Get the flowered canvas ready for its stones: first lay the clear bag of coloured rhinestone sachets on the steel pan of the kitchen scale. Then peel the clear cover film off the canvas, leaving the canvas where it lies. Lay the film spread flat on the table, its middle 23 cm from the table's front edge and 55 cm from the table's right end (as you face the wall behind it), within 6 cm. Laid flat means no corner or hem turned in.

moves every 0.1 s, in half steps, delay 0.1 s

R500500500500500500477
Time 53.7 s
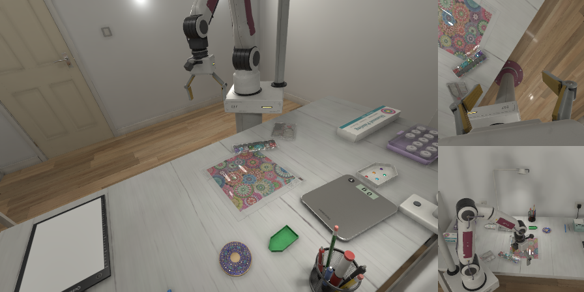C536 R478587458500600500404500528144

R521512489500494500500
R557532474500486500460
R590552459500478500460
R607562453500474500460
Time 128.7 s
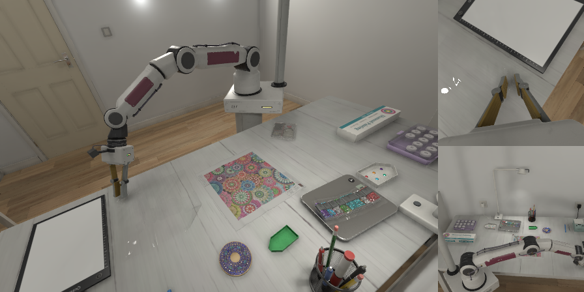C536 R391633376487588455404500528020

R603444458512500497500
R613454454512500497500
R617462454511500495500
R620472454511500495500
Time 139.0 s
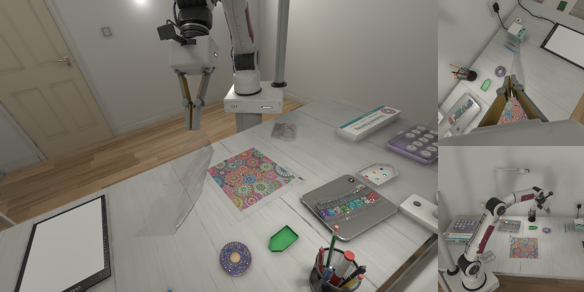C536 R481555350487585448404502528001

R615450469489498497500
R615450469489498497500
R610454472491498496500
R579466479
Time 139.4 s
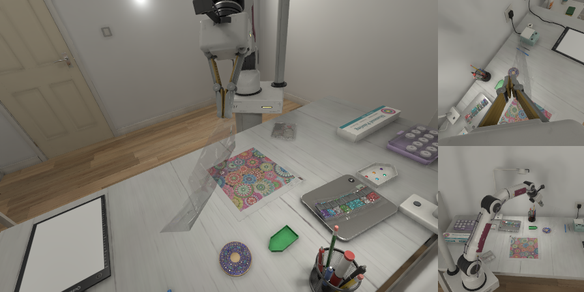C536 R500547345488581443404505527001

R543482490
hold
hold
hold
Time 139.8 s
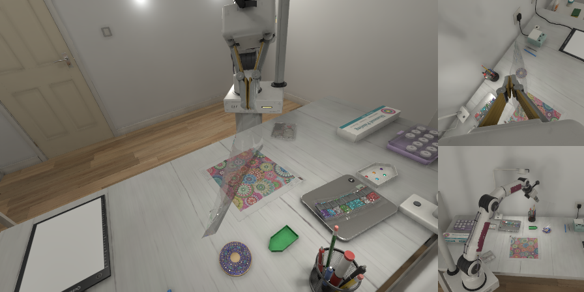C536 R510542343489580441404506526001

R500500500498500501500
hold
hold
hold
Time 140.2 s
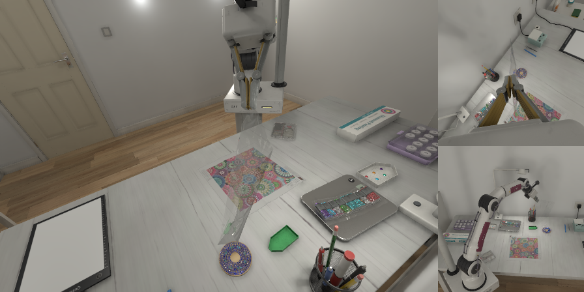C536 R510542343489580441404506526001

hold
hold
hold
hold
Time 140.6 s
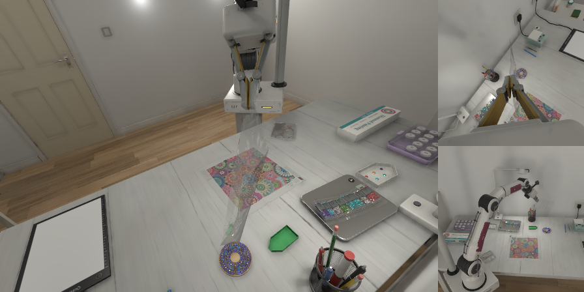C536 R510542343489579440404506526001

hold
hold
hold
hold
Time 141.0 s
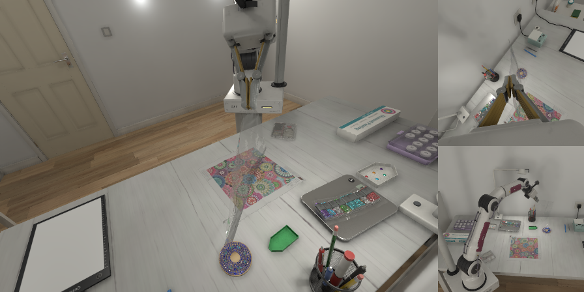C536 R510542343489580440404506526001

R399570546517502501500
R298640592533502503500
R209696619543504504500
R192708615539502502500
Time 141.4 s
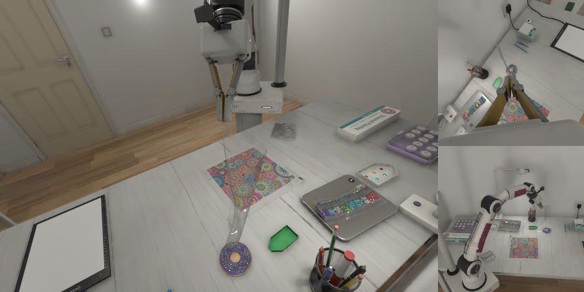C536 R492555350487585449404502528001

R206702595532504502500
R231692579523504502500
R255684564515502505500
R281676553511502507500
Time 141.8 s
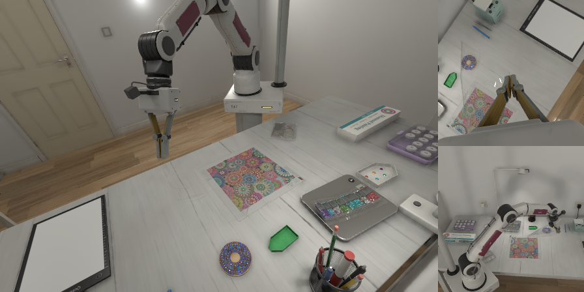C536 R444588365486593465404497529001

R302670545507502507500
R324662535504502510500
R346650529501502509500
R374628521498502508500
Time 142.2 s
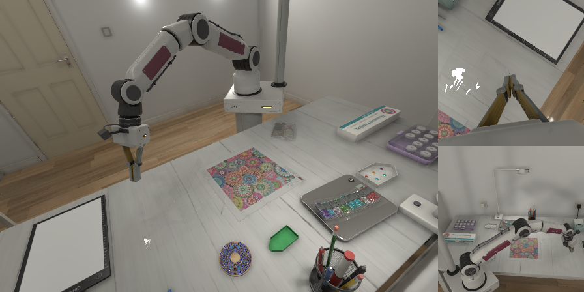C536 R412616372483594469405493529001

R419584513
R459542506
hold
R497504499499500503500
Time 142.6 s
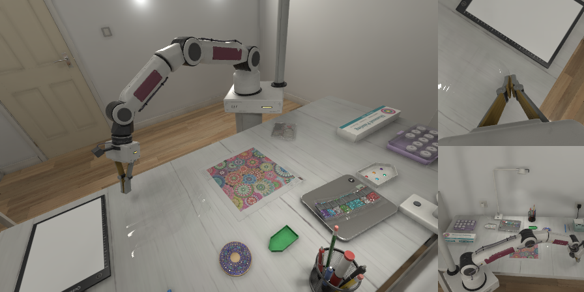C536 R399629375481593468405491530001

hold
hold
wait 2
R500502500
R493514500
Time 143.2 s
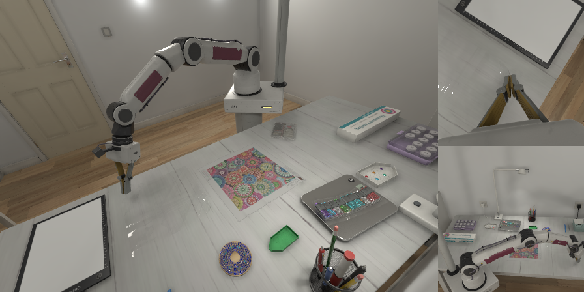C536 R399630375480593468405490530001

R487528501
R482536504
R483532503
R488522503
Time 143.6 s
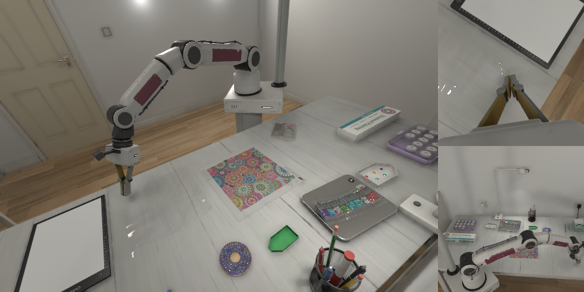C536 R397633375480593468405490530001

hold
hold
hold
hold
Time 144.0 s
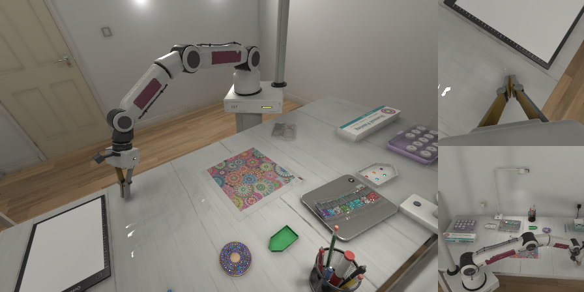C536 R395636375480593468405490530001

R500496500500500500533
R500494500
hold
R498492501
R496472505
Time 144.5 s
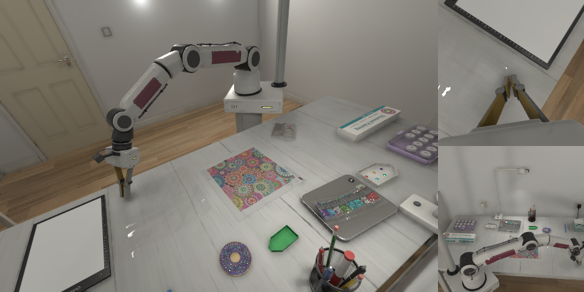C536 R395635375480593468405490530015

R491446508
R497426511
R515420512502500499503
R551426511505500497500
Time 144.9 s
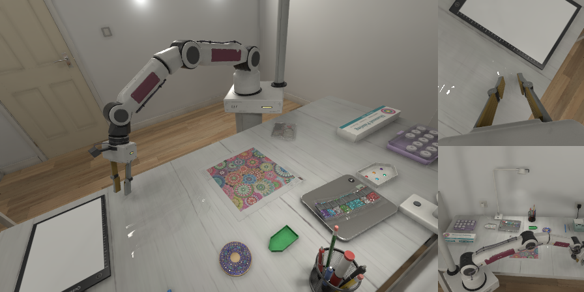C536 R394628376480593468405490530035

R584436507507500496504
R609444506507500493500
R618450505507500493500
R623452504507500493500
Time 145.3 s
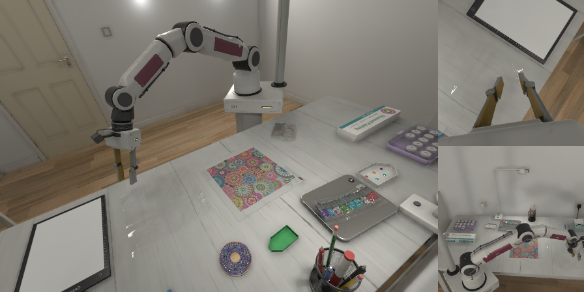C536 R405617378482594470405491530041

R623452504507500493506
R623450504507500493500
R623450504509500492500
R623452504508498490500
